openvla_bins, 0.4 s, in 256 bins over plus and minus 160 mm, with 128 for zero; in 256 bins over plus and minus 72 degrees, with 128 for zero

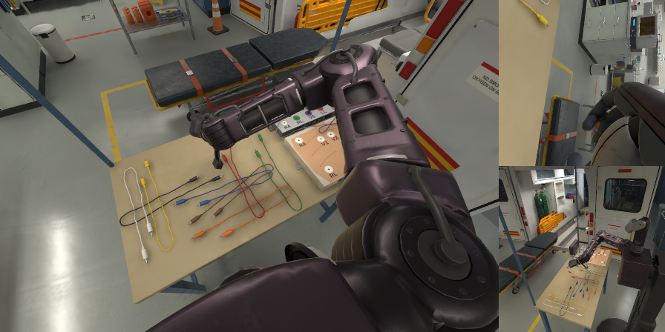R -122 -102 622, 19 -10 98, -95 -25 16, 15, tips 14 20 91, 14 59 91, 5 37 62, -8 34 56, -18 33 50. Base. Head -28 57. Camera 1495, 0 -54 -84

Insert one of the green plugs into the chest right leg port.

136 124 131 111 127 141 63 128 126 128 128 131 128 128 128 128 128 128 128 128 128 128 128 128 128 128 128
